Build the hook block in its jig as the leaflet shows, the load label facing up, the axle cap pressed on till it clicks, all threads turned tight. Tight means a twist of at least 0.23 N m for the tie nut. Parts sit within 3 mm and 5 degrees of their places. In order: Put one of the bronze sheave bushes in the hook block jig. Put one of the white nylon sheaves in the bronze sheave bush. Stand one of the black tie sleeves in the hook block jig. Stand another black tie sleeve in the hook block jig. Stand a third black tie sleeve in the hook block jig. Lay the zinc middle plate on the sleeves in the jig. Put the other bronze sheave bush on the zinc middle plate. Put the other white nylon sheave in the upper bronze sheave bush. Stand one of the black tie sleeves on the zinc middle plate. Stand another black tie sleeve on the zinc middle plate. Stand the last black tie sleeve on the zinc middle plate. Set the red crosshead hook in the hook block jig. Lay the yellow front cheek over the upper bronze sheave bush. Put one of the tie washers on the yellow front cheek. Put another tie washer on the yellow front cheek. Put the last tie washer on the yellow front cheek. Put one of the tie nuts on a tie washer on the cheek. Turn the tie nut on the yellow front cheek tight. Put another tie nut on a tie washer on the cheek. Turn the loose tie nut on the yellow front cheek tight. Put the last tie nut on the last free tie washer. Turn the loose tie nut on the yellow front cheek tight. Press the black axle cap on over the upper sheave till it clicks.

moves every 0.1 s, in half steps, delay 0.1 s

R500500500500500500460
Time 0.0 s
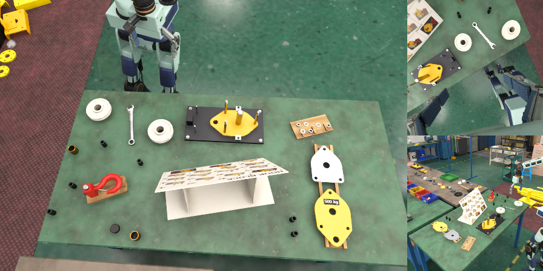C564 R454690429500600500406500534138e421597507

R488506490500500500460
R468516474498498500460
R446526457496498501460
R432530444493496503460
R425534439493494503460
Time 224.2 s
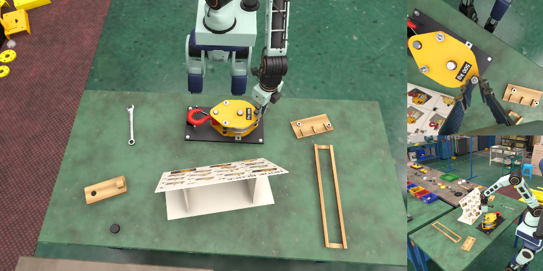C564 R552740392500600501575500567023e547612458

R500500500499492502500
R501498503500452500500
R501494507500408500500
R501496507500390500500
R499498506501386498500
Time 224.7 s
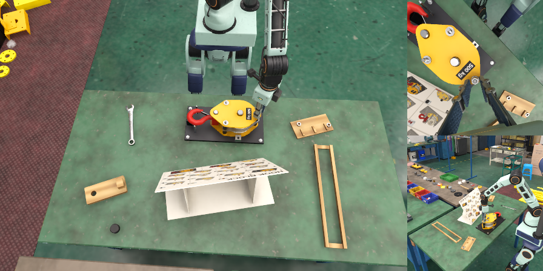C564 R552740393499600500548500588026e545611458

R497500505503384499500
R496500503502386501500
R496500503500384500500
R497500501501384498500
R496500500503384499500
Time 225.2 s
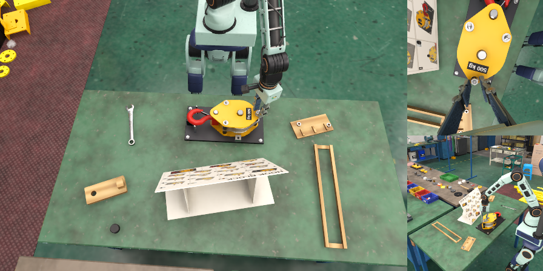C564 R551739394499600500445500583026e536609457

R496500498502386501500
R499500497500384500500
R499498497501386498500
R499500497503384499500
R500500500502386501500
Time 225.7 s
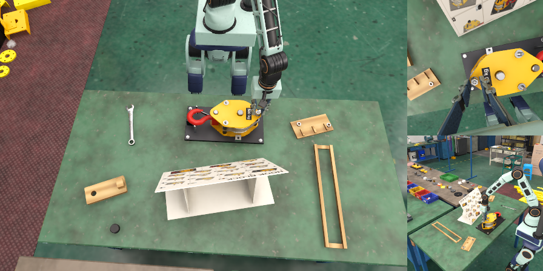C564 R550739393499600500402499478026e526609453

R502500501500386500500
R502500501500384500500
R500502500500386500500
R500502500503386499500
R500500500503384499500
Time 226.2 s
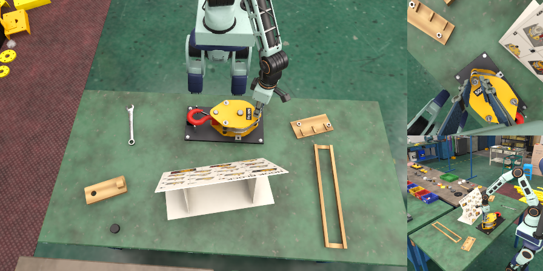C564 R551739393499600499463499407026e520610451

R501498498500386500500
R500500500500386500500
R499502502500386500500
R500500500500386500500
R502500501500394500486
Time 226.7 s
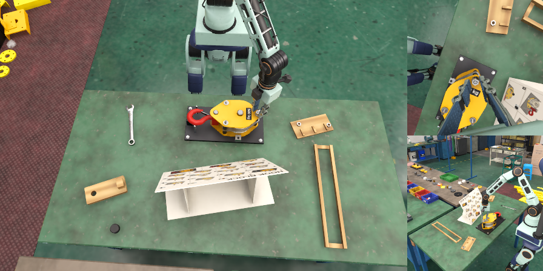C564 R550739393499600499574500432026e510613447

R500500500503434499500
R500500500503476499500
R500500500500498500500
hold
hold
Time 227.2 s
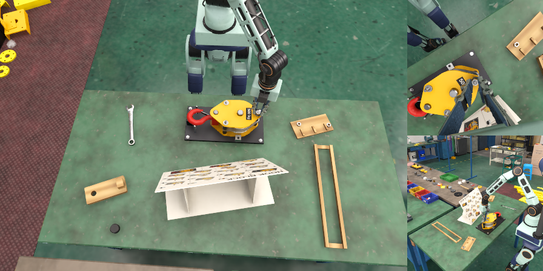C564 R551739393500600500594500467017e507614446

R500500500500508500500
R498500499500548500500
R498500499500592500500
R497500501499610502500
R497500501499616502500
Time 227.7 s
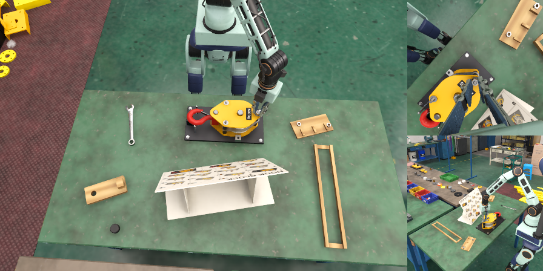C564 R551739393500600500577500436016e510613447

R497500501499616502500
R497500501499616502500
R497500501499614502500
R497500501499614502500
R497500501499616502500
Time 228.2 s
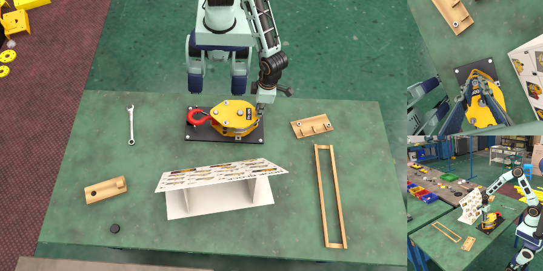C564 R551739393500600500479500402016e519610450

R497500501499616502500
R497502501499616502500
R497502501499616502500
R496502503499616502500
R496502503499616502500
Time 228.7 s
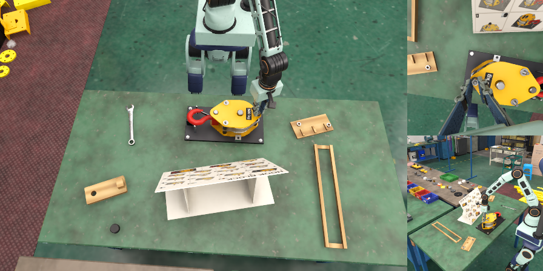C564 R551739393499600500404499473016e527609453

R496502503499614502500
R496502503499616502500
R496502503499614502500
R496502503500616500500
R496502503500616500500
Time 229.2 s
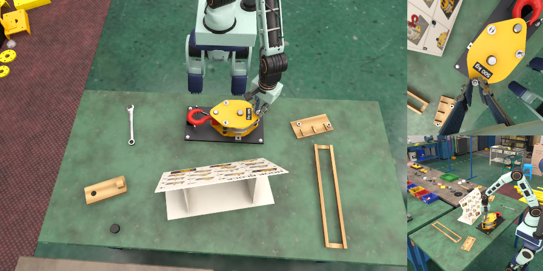C564 R551739393500600500441500580016e536610456

R496502503499616502500
R496502503501614503500
R495502502501612503500
R495502502499614502500
R495502502499608502500
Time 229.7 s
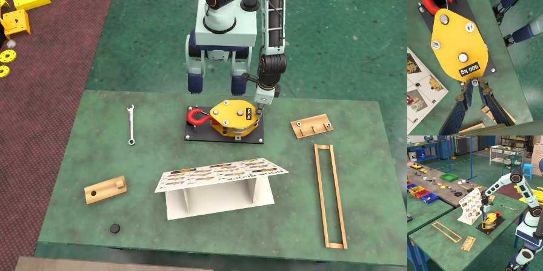C564 R551739393500600500534500594016e543610458

R496502500501568503500
R496502500501522503500
hold
hold
R496502500500498500510
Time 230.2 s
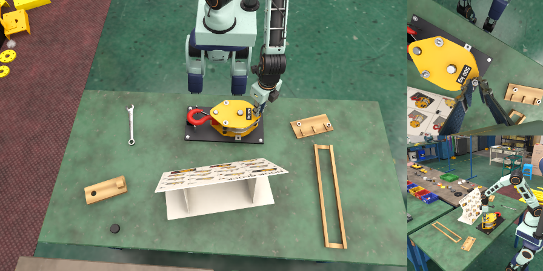C564 R551739393500600500576500565016e547612460

hold
hold
hold
R501500503501474503500
R502500501502428501500
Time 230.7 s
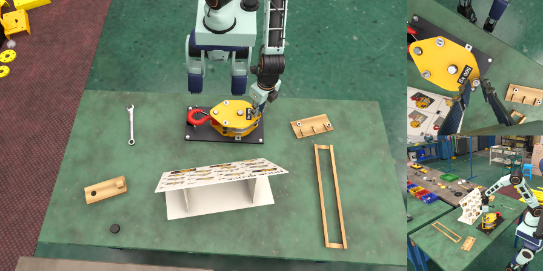C564 R550740393500600500574500567027e547611459

R500500500500396500500
R498500499500386500500
R500500500500384500500
R501498498501384498500
R500500500503386499500
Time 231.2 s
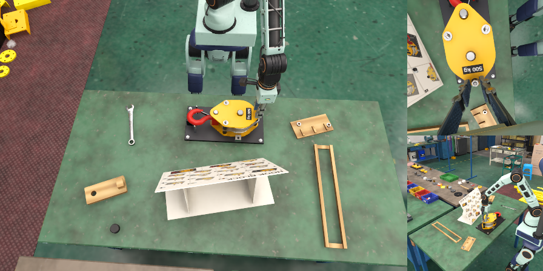C564 R551740393499600500475500597027e538610457

R500500500502384501500
R502500501500384500500
R502500501501384498500
R500500500503384499500
R500500500502384501500
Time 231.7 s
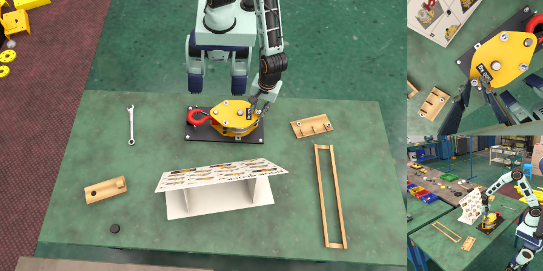C564 R551740393499600500405499532027e532609455

R500500500500386500500
R500500500501386498500
R500500500501386498500
R500500500500384500500
R500500500502386501500
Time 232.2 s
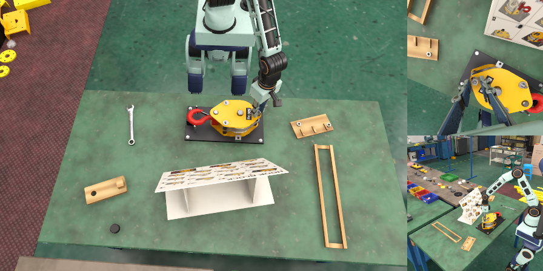C564 R551740393499600499435499424027e523610452

R500500500502384501500
R501500498500386500500
R502500501500386500500
R500500500500386500500
R500500500503386499500
